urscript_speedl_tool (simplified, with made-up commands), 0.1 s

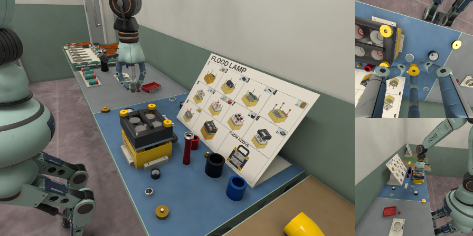R -140 279 632, 0 100 2, -26 -2 97, 19, tips 0 -18 146, 15 9 146, -14 8 146. Base. Camera 459, 3 53 84, 100 -5 0

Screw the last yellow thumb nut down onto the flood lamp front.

speedl(in_tool([0.038, -0.182, 0.003, 0.02, -0.01, -1.36]), a=5)
rq_move(248)
set_thumb([0.000, 0.000, 0.000])
set_index([0.000, 0.000, 0.000])
set_middle([0.000, 0.000, 0.000])
set_base([0.000, 0.000, 0.00])
